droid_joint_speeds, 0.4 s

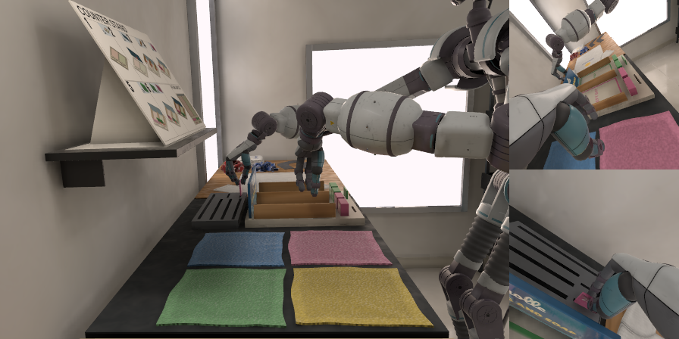R joints 74 31 -61 72 40 -63 39, 899 -195 95, -4 0 -100, 100 0 -4, 1, tips 21 46 153, 29 67 155, 6 68 154. L joints 57 55 -43 102 90 -71 -44, 643 253 164, 1 1 -100, -25 97 0, 47, tips 21 -24 153, 30 -91 155, 5 -92 155. Torso joints 527. Base. Camera 724 1413 434, 7 -98 -18, -100 -6 -4

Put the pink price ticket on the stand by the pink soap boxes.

[0.04, 0.03, 0.03, 0.08, 0.01, -0.08, 0.01, 1.00, 0.000, 0.000, 0.000, 0.000, 0.000, 0.000, 0.000, 0.000, 0.000, 0.00, 0.00, 0.00, 0.00, 0.00, 0.00, 0.00, 0.60, 0.000, 0.000, 0.000, 0.000, 0.000, 0.000, 0.000, 0.000, 0.000, 0.000, 0.000, 0.000, 0.000]
